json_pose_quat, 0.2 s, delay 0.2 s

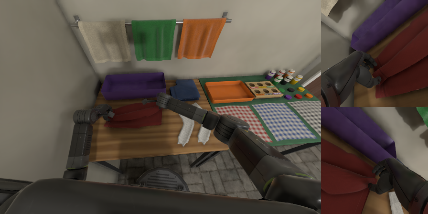R 555 55 810, 10 2 -99, 98 15 10, 35, tips 15 22 124, 21 72 125, 4 72 125, -13 73 122, -28 74 109. L 434 371 811, 10 1 -99, -98 -16 -10, 37, tips 15 -20 124, 21 -72 125, 4 -72 125, -13 -72 121, -28 -74 109. Base. Head 5 52. Camera 73 8 1419, 60 5 -80, 9 -100 0
{"right": {"position": [0.555, 0.055, 0.810], "rotation": [0.032, 0.649, 0.759, 0.041], "gripper": 0.035, "thumb": [0.015, 0.022, 0.124], "index": [0.021, 0.072, 0.125], "middle": [0.004, 0.072, 0.125], "ring": [-0.013, 0.073, 0.122], "little": [-0.028, 0.074, 0.109]}, "left": {"position": [0.434, 0.371, 0.811], "rotation": [0.038, -0.761, 0.647, -0.034], "gripper": 0.037, "thumb": [0.015, -0.020, 0.124], "index": [0.021, -0.072, 0.125], "middle": [0.004, -0.072, 0.125], "ring": [-0.013, -0.072, 0.121], "little": [-0.028, -0.074, 0.109]}, "base": [0.000, 0.000, 0.000], "head": [0.087, 0.905]}

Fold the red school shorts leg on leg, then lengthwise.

{"right": {"position": [0.560, 0.057, 0.811], "rotation": [0.048, 0.648, 0.758, 0.056]}, "left": {"position": [0.439, 0.372, 0.811], "rotation": [0.057, -0.760, 0.645, -0.053], "gripper": 0.035, "thumb": [0.015, -0.022, 0.124], "index": [0.021, -0.071, 0.126]}}
